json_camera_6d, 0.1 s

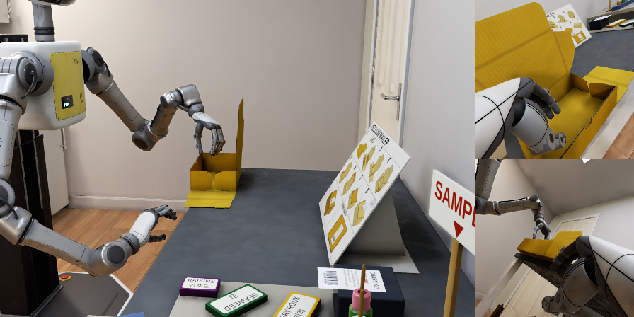R -228 211 1468, 51 23 83, 25 -96 12, 49, tips 13 18 134, 24 83 136, 6 83 135, -11 83 131. L -113 -27 1714, -6 100 1, -88 -6 47, 34, tips 15 -26 134, 25 -77 135, 7 -77 135, -11 -76 131. Base. Camera 1275, -1 -97 -26
{"right": {"position": [-0.228, 0.211, 1.468], "rotation": [-0.826, -0.144, 0.545, 0.247, -0.962, 0.119], "gripper": 0.049, "thumb": [0.013, 0.018, 0.134], "index": [0.024, 0.083, 0.136], "middle": [0.006, 0.083, 0.135], "ring": [-0.011, 0.083, 0.131]}, "left": {"position": [-0.113, -0.027, 1.714], "rotation": [-0.475, -0.014, -0.880, -0.878, -0.057, 0.475], "gripper": 0.034, "thumb": [0.015, -0.026, 0.134], "index": [0.025, -0.077, 0.135], "middle": [0.007, -0.077, 0.135], "ring": [-0.011, -0.076, 0.131]}, "base": [0.000, 0.000, 0.000]}

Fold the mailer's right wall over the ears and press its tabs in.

{"right": {"position": [-0.228, 0.211, 1.468], "rotation": [-0.826, -0.144, 0.545, 0.247, -0.962, 0.119], "gripper": 0.049, "thumb": [0.013, 0.018, 0.134], "index": [0.024, 0.083, 0.136], "middle": [0.006, 0.083, 0.135], "ring": [-0.011, 0.083, 0.131]}, "left": {"position": [-0.101, -0.025, 1.712], "rotation": [-0.603, 0.035, -0.797, -0.796, -0.092, 0.598], "gripper": 0.042, "thumb": [0.014, -0.022, 0.134], "index": [0.025, -0.081, 0.135], "middle": [0.006, -0.080, 0.135], "ring": [-0.011, -0.080, 0.131]}, "base": [0.000, 0.000, 0.000]}
